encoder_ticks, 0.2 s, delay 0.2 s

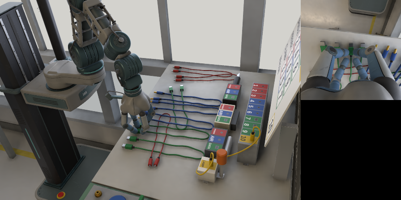R joints -3 34 16 122 0 43 -83, 507 -157 888, 0 0 -100, 62 79 0, 23, tips 0 -21 158, 21 0 157, 0 22 157, -21 0 158. Torso joints 582. Base. Camera 953 -899 1634, -37 72 -59, 92 38 -12
2010,2434,2229,3431,2049,2532,1109,23,0,-21,158,21,0,157,0,22,157,-21,0,158,582,0,0,2048

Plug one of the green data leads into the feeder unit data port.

2012,2433,2243,3439,2049,2510,1104,20,0,-20,158,20,0,157,0,20,157,-20,0,158,582,0,0,2048
